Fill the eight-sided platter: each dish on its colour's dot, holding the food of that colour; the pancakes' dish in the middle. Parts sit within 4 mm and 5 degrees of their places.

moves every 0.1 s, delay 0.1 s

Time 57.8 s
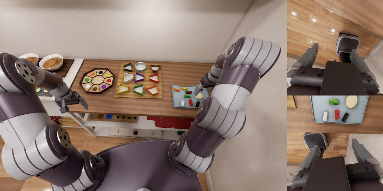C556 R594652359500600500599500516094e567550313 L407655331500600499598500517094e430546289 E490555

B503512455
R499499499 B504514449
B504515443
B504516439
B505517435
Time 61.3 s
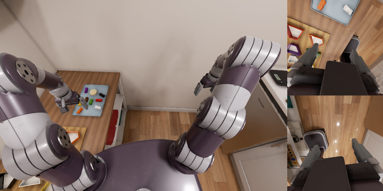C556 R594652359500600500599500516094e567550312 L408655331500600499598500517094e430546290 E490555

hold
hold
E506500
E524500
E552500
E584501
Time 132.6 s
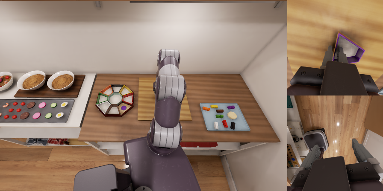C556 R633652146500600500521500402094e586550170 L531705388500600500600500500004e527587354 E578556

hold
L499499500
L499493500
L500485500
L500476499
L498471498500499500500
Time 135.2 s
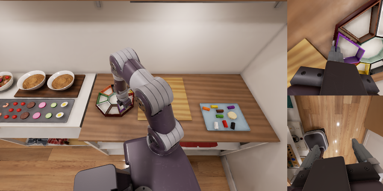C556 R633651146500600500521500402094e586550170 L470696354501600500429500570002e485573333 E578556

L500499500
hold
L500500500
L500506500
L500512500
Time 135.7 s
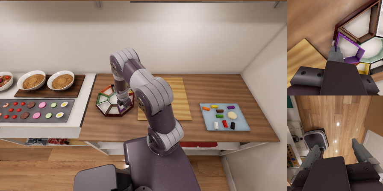C556 R633651146500600500521500402094e586550170 L470696354500600500429500570002e485573334 E578556

L500516500
L500518500
L500515500
L500510500
L500505500
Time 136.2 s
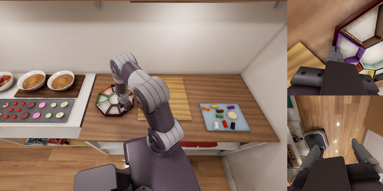C556 R633651146500600500521500402094e586550170 L470704354500600500429500570002e483580336 E578556

L500503499500501500516
hold
L500500500500500500500
hold
hold
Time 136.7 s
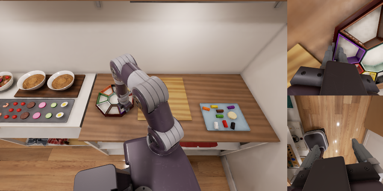C556 R633651146500600500521500402094e586550170 L470706355500600500429500571018e483582337 E578556

L500494500
L500487499
L501481499
L502479499500500500513
L510483499500501500500
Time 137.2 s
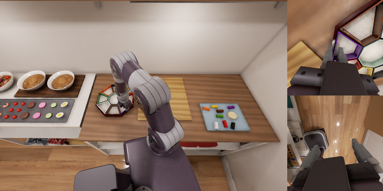C556 R633651146500600500521500402094e586550170 L470701354500600500429500571018e484578335 E578556

L521487499500503500500
L535490498500505499500
L548491497500506499500
L557494496500507500500
L563496496500508500500
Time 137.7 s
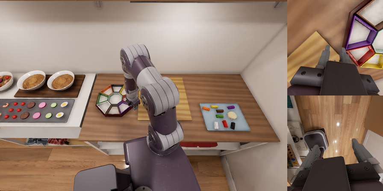C556 R633651146500600500521500402094e586550170 L484694354500600501434500575031e494570335 E578556

L566497496499509499500
L566498495499509499500
L567498495500509499500
L566498495500509499500
L566499496500509499500
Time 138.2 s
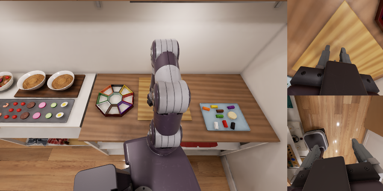C556 R633652146500600500521500402094e586550170 L521692352499600500448500585031e519566338 E578556

L567499495500509499500
L567499495500508499500
L567499495500508499500
L566499495500509498500
L567499495499509498500
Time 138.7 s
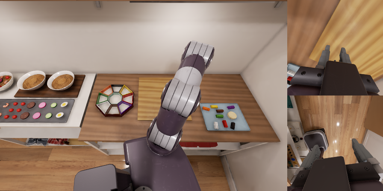C556 R633652146500600500521500402094e585550170 L556692350499600501462499593031e546567334 E578556

L566500495499509499500
L566500495500509499500
L565500495500509498500
L566501495499509498500
L566501495499508499500
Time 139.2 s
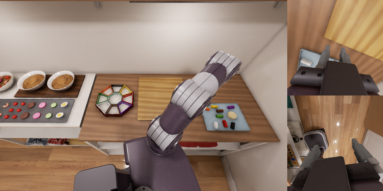C556 R633652146500600500521500402094e585550170 L591692348499600500478499598031e566572327 E578556

L566501495500508499500
L565501495500509498500
L564502496500509498500
L558502496500508499500
L550503497500507499500
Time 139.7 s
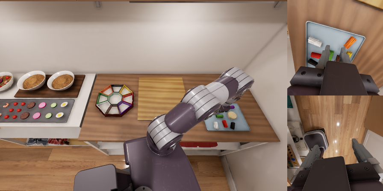C556 R633652146500600500521500402094e585550171 L623693346499600500492500600031e582585321 E578556

L537505498500505499500
L524506499500503499500
L511504500
L502501500
hold
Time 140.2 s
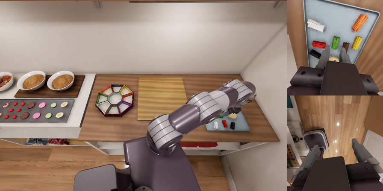C556 R633652146500600500520500402094e585549170 L640696345499600500500500600031e589598319 E578556

hold
hold
hold
L499500501
hold
L499499501
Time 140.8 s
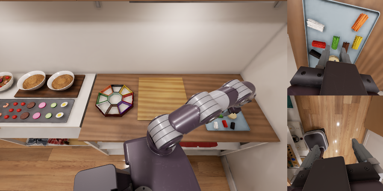C556 R633652146500600500521500402094e585550170 L640696345500600500500500600031e590599319 E578556

hold
hold
hold
L501507500500500499500
L503516501500500499497
L502519501
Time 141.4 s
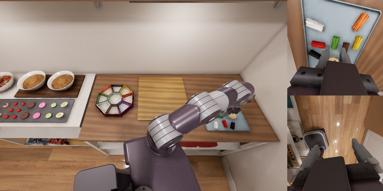C556 R633652146500600500521500402094e585550171 L641697345500600500500500600031e590600320 E578556

L500519500
L500518500
L499516500
L499512500
L499507500500500500497
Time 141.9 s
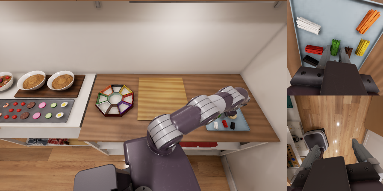C556 R633652146500600500521500402094e585550170 L641708345500600500500500600028e591610320 E578556

hold
L499501500500500500497
hold
L499500500500500499497
hold
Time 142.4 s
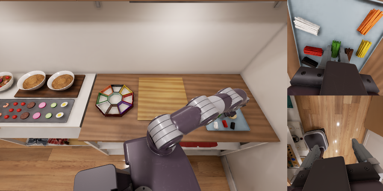C556 R633652146500600500521500402094e585550171 L642710345500600500500500600023e591612320 E578556

L499499500500500500500
L499495500
L499489500
L498483500
L497479500
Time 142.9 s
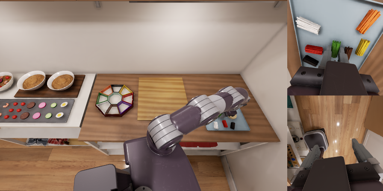C556 R633652146500600500521500402094e585550170 L641707345500600500500500600023e591610320 E578556

L489479502500502500500
L479481503500504500500
L465483505500507500500
L453484508500509500500
L443489510500511501500
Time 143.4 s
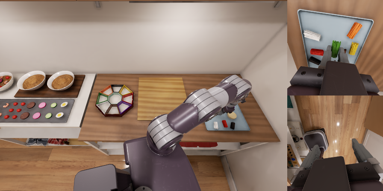C556 R633652146500600500521500402094e585550170 L630697347501600500508500600023e586594321 E578556

L438495510500512501500
L435498510500513501500
L435498510500513501500
L434498511500513501500
L434498511500513501500
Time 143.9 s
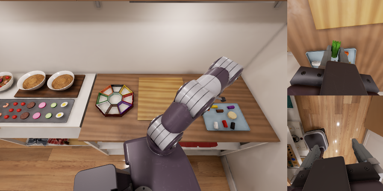C556 R633652146500600500521500402094e585550170 L598695352501600500530499595023e572578327 E578556

L435499510500513501500
L434499510500513501500
L434499511500514502500
L434499511501513502500
L435500510501513501500
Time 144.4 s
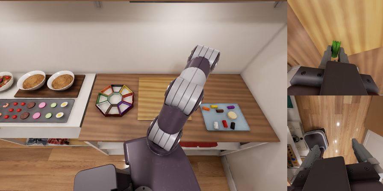C556 R633652146500600500521500402094e585550170 L567694357501600500550500586023e553571335 E578556

L435500510500513501500
L434499510500513501500
L433500510500513501500
L433500510500513502500
L434500510501513502500
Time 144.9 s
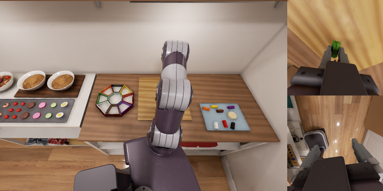C556 R633652146500600500521500402094e586550170 L529694362502600500571499570023e529570342 E578556

L434500510501513501500
L434500510500513501500
L434501510500513502500
L434501510500513502500
L434501510500513502500
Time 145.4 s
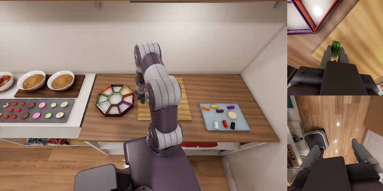C556 R633652146500600500521500402094e586550170 L495694367501600500586499551023e505572342 E578556

L434501510500513501500
L434501510500513501500
L434501509500513502500
L434501509500513502500
L435501510500513501500
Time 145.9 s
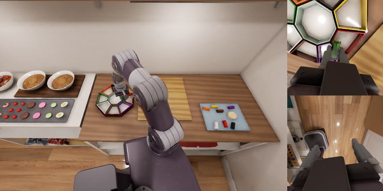C556 R633651146500600500521500402094e586550170 L461695372501600500596499529023e485579340 E578556

L435502510501513501500
L437502510501513501500
L442502509500512502500
L449503507500510502500
L463505505500507501500
